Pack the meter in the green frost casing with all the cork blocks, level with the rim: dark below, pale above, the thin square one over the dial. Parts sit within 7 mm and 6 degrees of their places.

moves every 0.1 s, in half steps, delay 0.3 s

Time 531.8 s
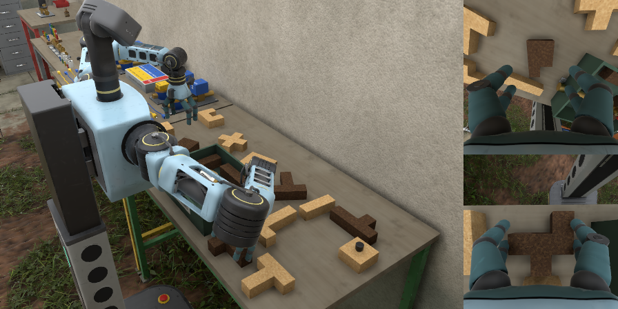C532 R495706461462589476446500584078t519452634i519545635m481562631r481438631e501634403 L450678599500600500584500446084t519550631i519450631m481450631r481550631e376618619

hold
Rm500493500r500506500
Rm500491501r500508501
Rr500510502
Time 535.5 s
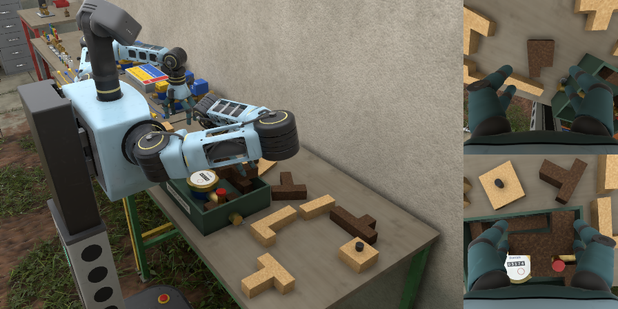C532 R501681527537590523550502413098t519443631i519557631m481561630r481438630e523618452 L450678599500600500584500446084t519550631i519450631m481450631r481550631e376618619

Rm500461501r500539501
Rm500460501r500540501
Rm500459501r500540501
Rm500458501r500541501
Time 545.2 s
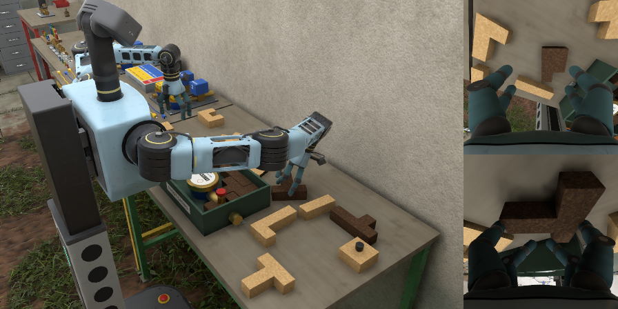C532 R539706534455589499501500400107t519440631i519564630m481526634r481475633e520640473 L444678608500600500584500446084t519550631i519450631m481450631r481550631e367624617

R497494498t500504501i500491502m500514497r500488498
R497464498503498500500t500508502i500485503m500503499r500498499
R493432500507490498500t500514502i500476504m500490501r500510500
R476418505523460490500t500520503i500469504m500480502r500520501
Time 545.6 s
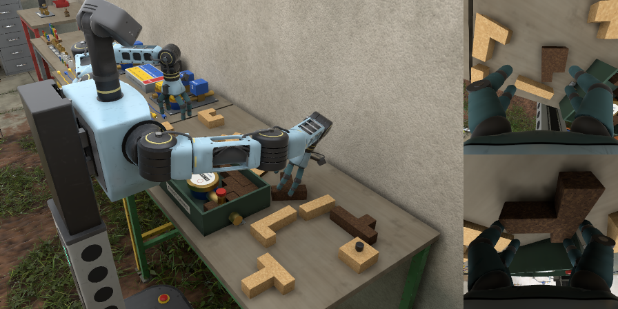C532 R539706534455589499501500400109t519439631i519564630m481551634r481452633e521640473 L444678608500600500584500446084t519550631i519450631m481450631r481550631e367624617

R457422510539428482500t500519503i500471504m500483501r500516500
R442438513548402474500t500515503i500475504m500494500r500505500e512462449
R437452517550390471500t500511503i500481504m500507500r500493500e507466455
R434462517547384468500t500508502i500486503m500513499r500487500e504472465
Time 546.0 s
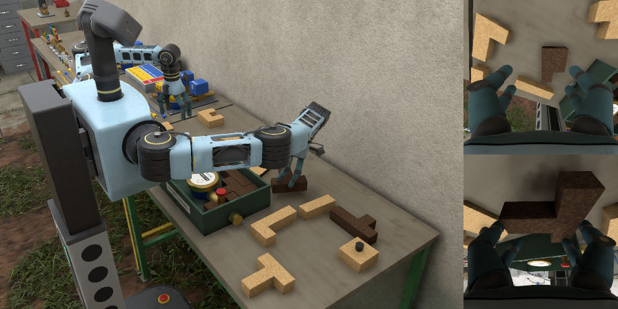C532 R536695535459591501519509402107t519440631i519563630m481538635r481465634e522635468 L444678608500600499584500446084t519550631i519450631m481450631r481550631e367624617

R434466517543382467500t500507502i500489503m500515499r500486500e502480474
R434468517538380466500t500506501i500491502m500513498r500488499
R435468518534380463500t500507502i500488503m500506499r500494499
R435472518529380462500t500511502i500481504m500496500r500504500
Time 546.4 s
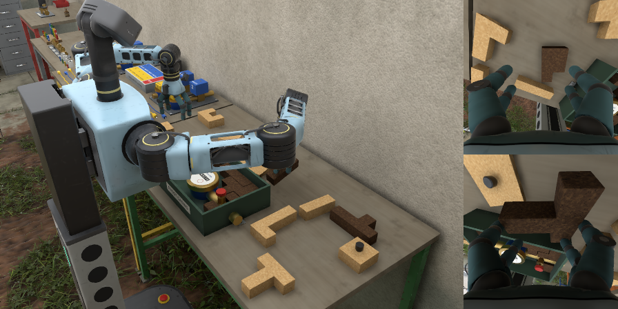C532 R527689538473596505570523433108t519439631i519563630m481545635r481459634e523630462 L444678608500600499584500446084t519550631i519450631m481450631r481550631e367624617

R437476517523380460500t500517503i500473505m500485502r500515501
R435480516516380459500i500472505m500485502r500515501
R435484518512380459500t500515503i500475504m500490501r500509500
R434488517506378456500t500513503i500479504m500500499r500499500e495478529
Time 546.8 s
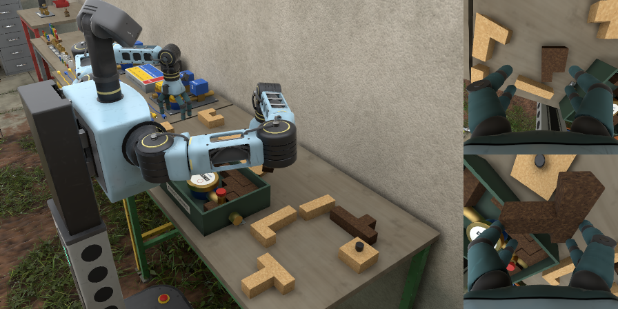C532 R517684542489599510599511498108t519439631i519564630m481551634r481453633e524628459 L444678608500600499584500446084t519550631i519450631m481450631r481550631e368625617

R435490518503380454500t500510502i500484504m500508499r500492500e493474535
R437492517497380452500t500507502i500487503m500512499r500488500e491472541
R435492516492382451500t500506502i500490503m500513499r500488499e487470546
R437492517486382449500i500489503m500508499r500492499
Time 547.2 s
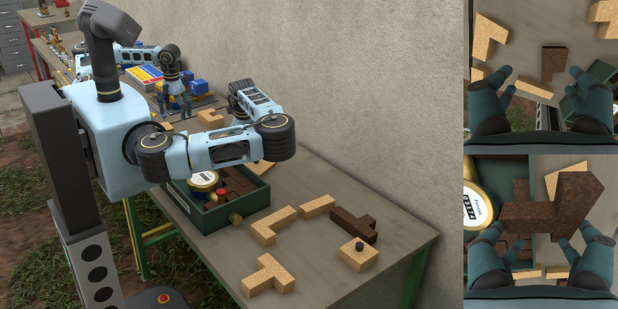C532 R505682545508598516570483569108t519439631i519563630m481541635r481462634e523624463 L444678609500600500584500446084t519550631i519450631m481450631r481550631e368624617

R435492518482384448500t500511502i500483504m500498500r500502500
R437496517477388447500t500517503i500474504m500486501r500513500
R439500517476394449500t500523503i500464504m500476501r500524500
R451508511479416459500t500521503i500465504m500481501r500519500
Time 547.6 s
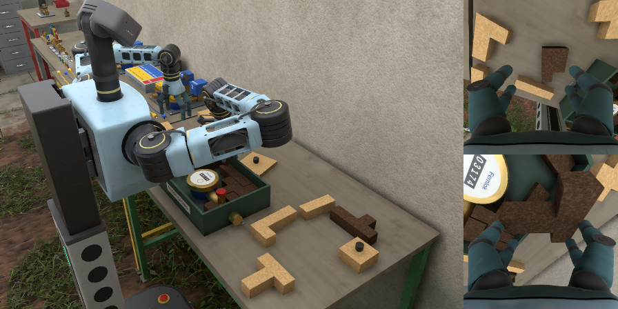C532 R495680549524595521504478597109t519439631i519564630m481552634r481451633e520619472 L444678608500600500584500446084t519550631i519450631m481450631r481550631e368624617

R467514507483442469500t500517503i500471504m500494500r500506500
R482516501489468484500t500512502i500478504m500508500r500492500
R491514498t500509502i500483504m500515499r500484500
R497508498t500507502i500487504m500517499r500483500
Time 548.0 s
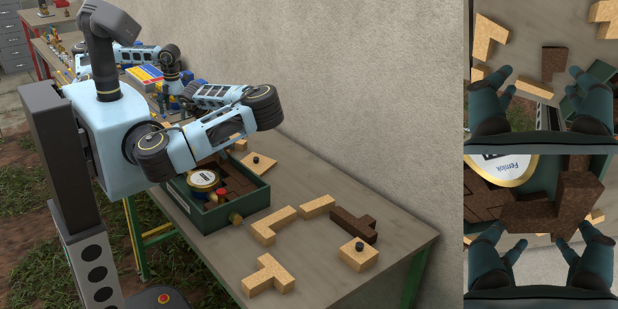C532 R487681551535590525454494589107t519440631i519563630m481532635r481471634e516615480 L443678609500600500584500446084t519550631i519450631m481450631r481550631e368624617

Rt500506502i500490503m500515498r500485499
Rt500505502
Rt500510502i500484504m500500499r500501500
R500500497501500498500t500516503i500474504m500487501r500513500
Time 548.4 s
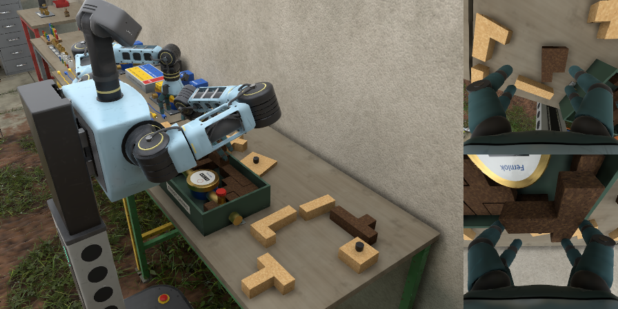C532 R486683552537589525446499584109t519439631i519564631m481548634r481455634e515614483 L444678608500600500584500446084t519550631i519450631m481450631r481550631e368624617

Rt500524503i500462503m500474501r500526499
Rr500522499
Rt500519503i500469504m500490501r500509500
R498512496t500512502i500480504m500510500r500490501
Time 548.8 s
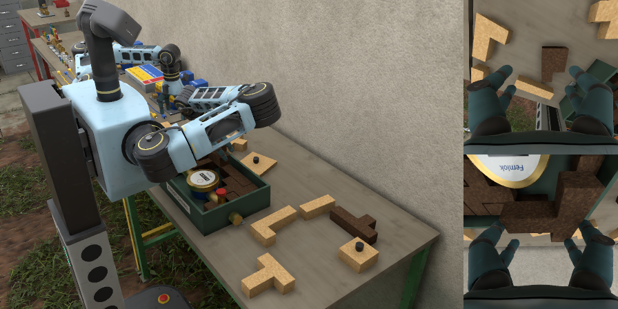C532 R486683552538589525446499584107t519440631i519563631m481542635r481462634e515614483 L444678608500600499584500446084t519550631i519450631m481450631r481550631e368624617

R495538496500500497500t500509502i500485504m500519500r500482501
R495558496t500507502i500488503m500520499r500481500
R495566496t500505502i500490503m500516498r500485499
R498556496t500507502i500487503m500507499r500493499
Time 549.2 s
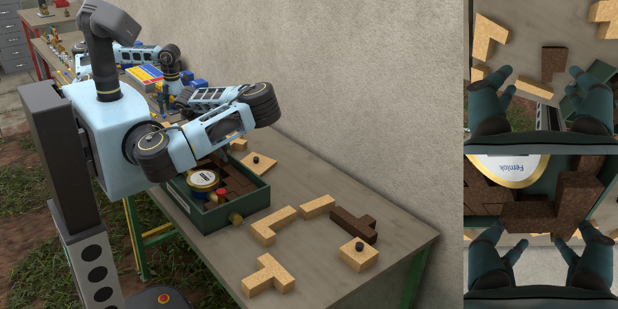C532 R486684552538589525446499584107t519440631i519563631m481535635r481468634e515615484 L444678608500600499584500446084t519550631i519450631m481450631r481550631e368624617

R499538494t500513502i500478504m500493500r500506500
R501520496t500522503i500466504m500478501r500521500
Rt500527502i500458502m500470499r500529498
Rt500524503i500461503m500480499r500520498
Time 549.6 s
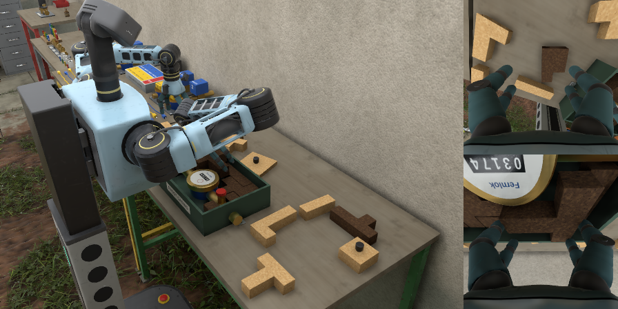C532 R485695551539589525446500584108t519439631i519563631m481551634r481453634e514620487 L444678609500600499584500446084t519550631i519450631m481450631r481550631e368624617

Rt500518503i500470504m500498500r500502500
Rt500512502i500477504m500514501r500486501
Rt500509502i500483503m500520500r500480501
R500502497t500506502i500488503m500521499r500479500
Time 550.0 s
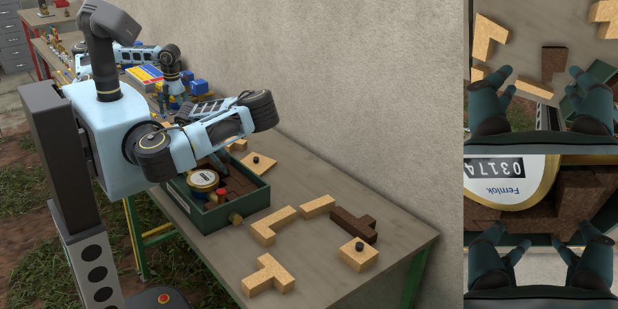C532 R485696551539589525446500584107t519441631i519563631m481526634r481477633e514620487 L444678608500600500584500446084t519550631i519450631m481450631r481550631e368624617

R500516497503500500500t500505502i500490503m500517498r500483499
R501528498504500498500t500504501i500491502m500513498r500488499
R501528498t500509502i500486504m500502500r500499500
Rt500515502i500476504m500488501r500512500
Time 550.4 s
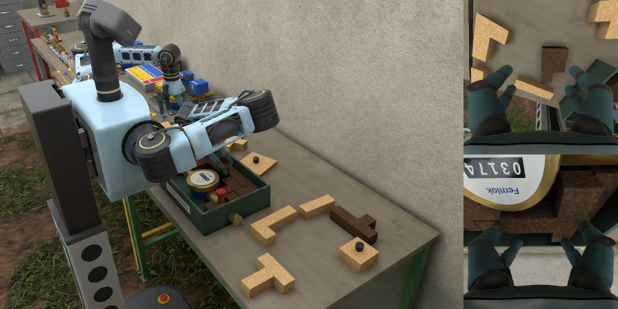C532 R485697551539589525446500584108t519439631i519564630m481546635r481457634e514620487 L444678608500600499584500446084t519550631i519450631m481450631r481550631e368624617

Rt500524503i500463503m500473501r500526499
Rt500524503i500461503m500474500r500525499
Rt500520503i500466504m500486500r500513500
Rt500514503i500475504m500505500r500495501
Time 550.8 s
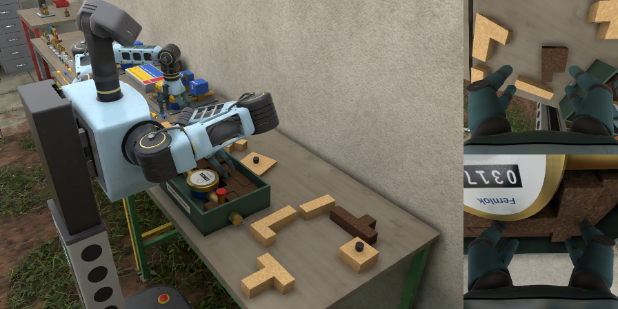C532 R486701552540588526446499584107t519440631i519564630m481543635r481460634e514622488 L444678609500600499584500446084t519550631i519450631m481450631r481550631e368624617

Rt500491500i500506499m500514499r500484500
Rt500495501m500521499r500480500
Rt500496501m500521498r500480499
Rt500494499i500505499m500517498r500484499
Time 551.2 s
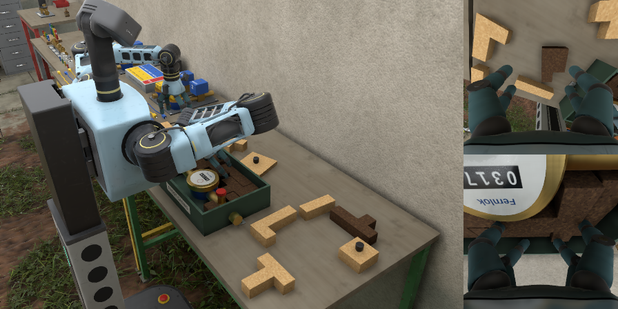C532 R486701552540588527446499584107t519440631i519563630m481532635r481470634e514622488 L444678608500600499584500446084t519550631i519450631m481450631r481550631e368624617

Rt500496499i500501500m500514498r500487499
Rt500498499i500499501m500511498r500489499
Rt500501499m500509498r500491499
Rt500501499m500509497r500491498
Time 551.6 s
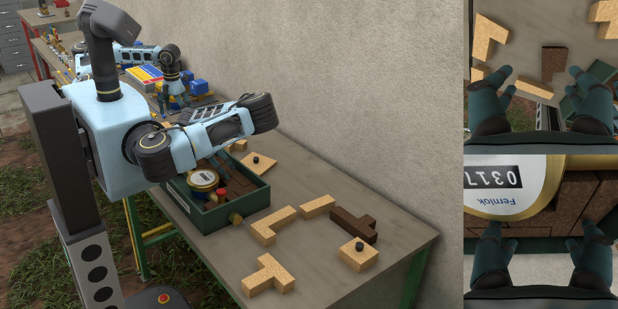C532 R486701552540588527446499584112t519431631i519570630m481554633r481449633e514622488 L444678608500600499584500446084t519550631i519450631m481450631r481550631e368624617

Rm500506498r500491498
Rr500493498
hold
hold
